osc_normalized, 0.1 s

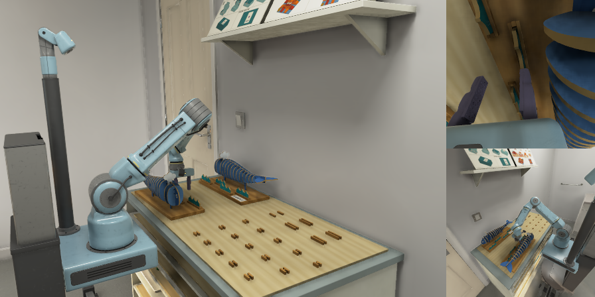R 415 267 880, -4 -10 -99, -100 -5 5, 50. Base. Camera -175 -1197 1362, 48 85 -19, 87 -50 -2

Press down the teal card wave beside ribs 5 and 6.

[0.000, 0.001, -0.014, -0.001, -0.005, 0.007, -0.40, 0.000, 0.000, 0.000]
